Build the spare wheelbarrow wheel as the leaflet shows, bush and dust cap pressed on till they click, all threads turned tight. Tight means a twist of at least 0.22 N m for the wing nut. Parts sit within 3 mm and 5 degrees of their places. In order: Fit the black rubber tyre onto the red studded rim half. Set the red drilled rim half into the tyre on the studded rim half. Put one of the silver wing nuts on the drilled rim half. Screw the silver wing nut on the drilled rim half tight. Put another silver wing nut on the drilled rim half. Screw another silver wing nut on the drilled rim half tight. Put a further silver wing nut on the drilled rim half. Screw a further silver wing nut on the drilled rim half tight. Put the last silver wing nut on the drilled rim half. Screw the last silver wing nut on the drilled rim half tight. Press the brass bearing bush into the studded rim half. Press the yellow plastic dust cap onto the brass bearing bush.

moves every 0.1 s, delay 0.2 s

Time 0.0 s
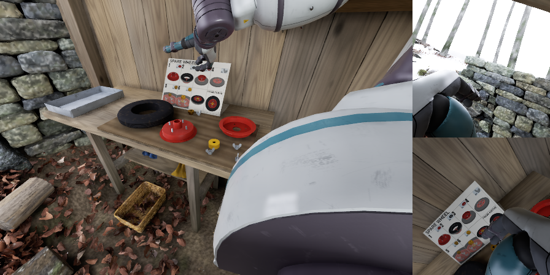C535 R481525408426537556567543561119t521486652i530630654m506630655e608469332 L385522280471542586590543509119t521513652i530370654m506370654e401608179 E428535

hold
B500501498
B500505494
B499511488
B499517481
B499522475
B499527470
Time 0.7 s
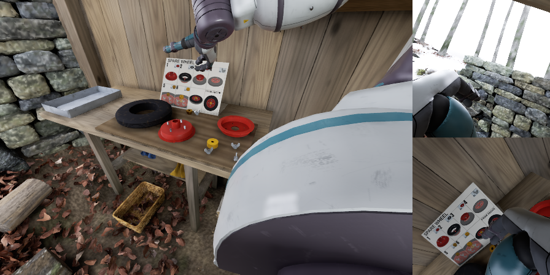C535 R481526408426537555567543561119t521486652i530630654m506630655e608468332 L385522280471543586590543509119t521513652i530370654m506370654e401608178 E428535

B499531465
B500533461
B500535459
B499537458
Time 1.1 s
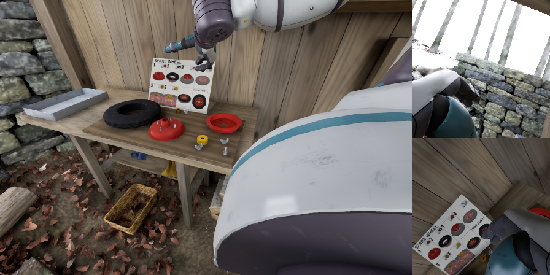C535 R481525408426537555567543561119t521486652i530630654m506630655e608469332 L385522280471542586590543509119t521513652i530370654m506370654e401608179 E428535

B499539456
B499538456
B500537457
B500535460
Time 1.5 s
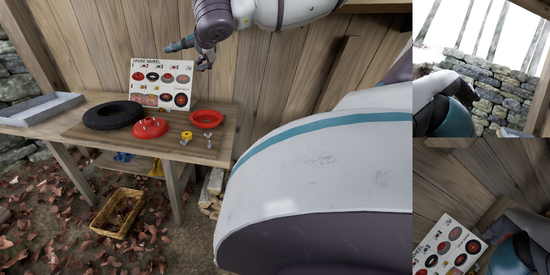C535 R481525408425537555567543561119t521486652i530630654m506630655e609469329 L385522280471542586590543509119t521513652i530370654m506370654e400608179 E428535

B499533463
B499529467
B499525472
B499520477
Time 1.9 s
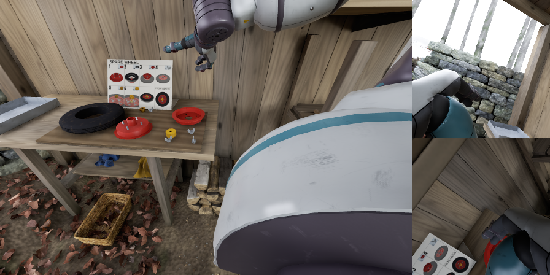C535 R481525408425537555567543561119t521486652i530630654m506630655e609469330 L385522280471542586590543509119t521513652i530370654m506370654e400608179 E428535

B499515483
B500509489
hold
hold
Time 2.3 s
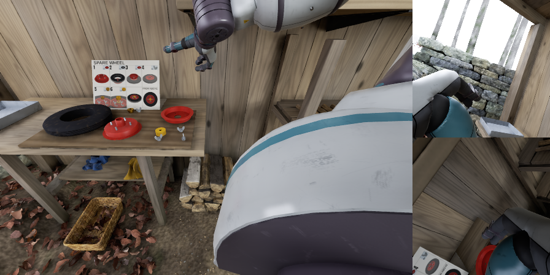C535 R481525408426537556567543561119t521486652i530630654m506630655e608469333 L385522280471542586590543509119t521513652i530370654m506370654e401608179 E428535

hold
hold
hold
hold
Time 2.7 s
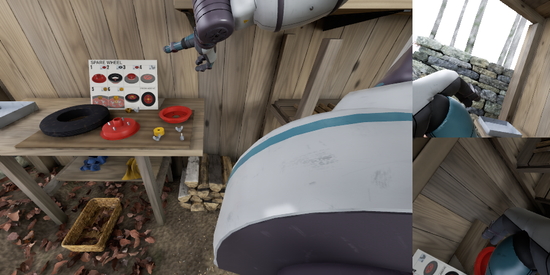C535 R481525408426537556567543561119t521486652i530630654m506630655e608469332 L385522280471542586590543509119t521513652i530370654m506370654e401608179 E428535

hold
hold
hold
R499501500
R497502499499500500500
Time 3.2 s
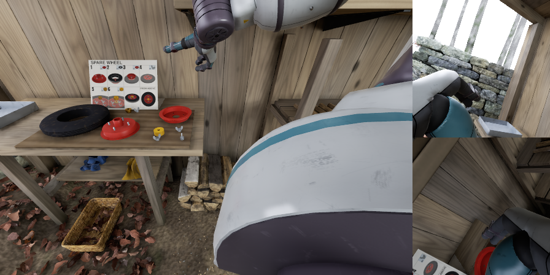C535 R481525408426537556567543561119t521486652i530630654m506630655e608469332 L385522280471542586590543509119t521513652i530370654m506370654e401608179 E428535

R493505497498499501500
R489508496497499501500
R486511495496499501500
R483513494495499501500e489501514
R480516492494498502500e487502516
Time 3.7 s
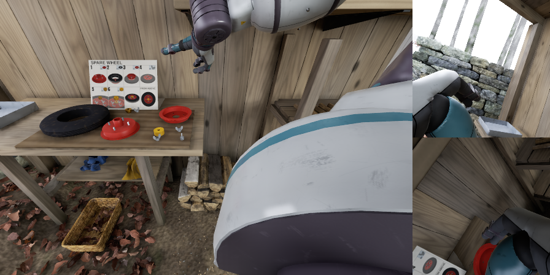C535 R479527407425538554566545560119t521486652i530630654m506630655e606469335 L385522280471542586590543509119t521513652i530370654m506370654e401608179 E428535

R478520489493498502500e485504519
R475523487492498502500e483506523
R474526486491498502500e481508525
R472528484489498503500e480510526
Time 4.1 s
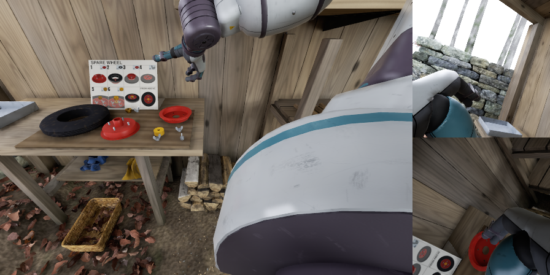C535 R471534404423540549564551557119t521486652i530630654m506630655e601470342 L385522280471542586590543509119t521513652i530370654m506370654e401608179 E428535

R471531481488498503500e479512527
R471533478487498503500e477515528
R472535476486498502500e476518529
R473537473484499502500e476521530
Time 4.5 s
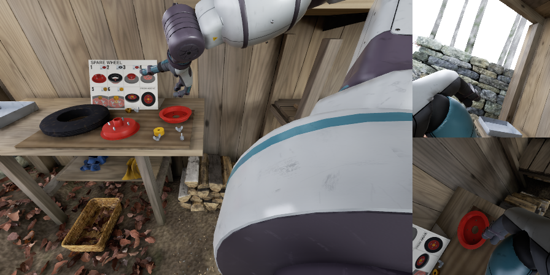C535 R460546397420544541560562550119t521486652i530630654m506630655e592474353 L385522280471542586590543509119t521513652i530370654m506370654e401608179 E428535

R473539471483500502500e475524531
R475540468482500502500e475528530
R477540466481501502500e476530528
R479540464481502502500
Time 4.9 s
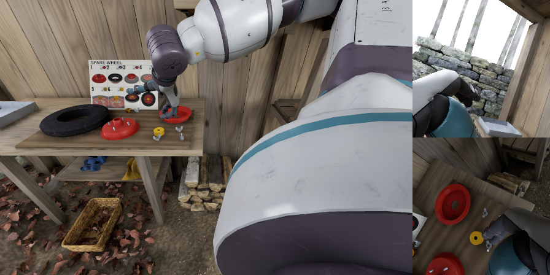C535 R448561385419549531558573536119t521486652i530630654m506630655e581482366 L385522280471542586590543509119t521513652i530370654m506370654e401608179 E428535

R482540463480503501500
R485539462479503500500e480541524
R487538461478504500500e482542521
R490536460477505500500
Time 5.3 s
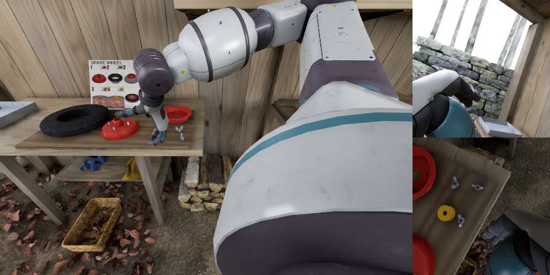C535 R439578370418554520557581512119t521486652i530630654m506630655e571497378 L385522280471542586590543509119t521513652i530370654m506370654e401608179 E428535

R493534459477506499500
R495532460477506498500e489551514
R498530462477507497500e491550510
R500527463477508497500
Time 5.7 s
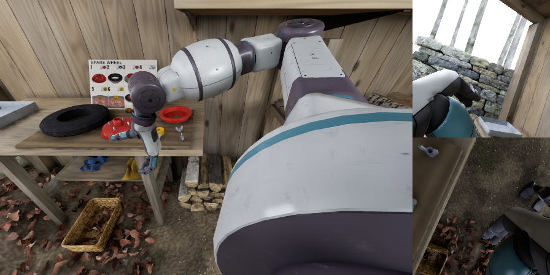C535 R435593353420559509557580482119t521486652i530630654m506630655e564516386 L385522280471542586590543509119t521513652i530370654m506370654e401608179 E428535

R502525464477509496500
R504521467477509496500e502553501
R505519470478509495500e505548498
R507516473479509495500e508543495
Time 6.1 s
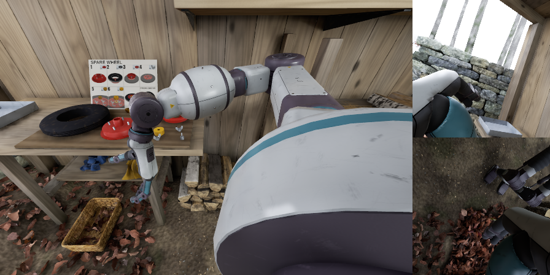C535 R435605337423564498556567451119t521486652i530630654m506630655e562538389 L385522280471542586590543509119t521513652i530370654m506370654e401608179 E428535

R507515474479510495500e511548492
R509513478479510494500e513546489
R510511480480510494500
R511509483481509494500
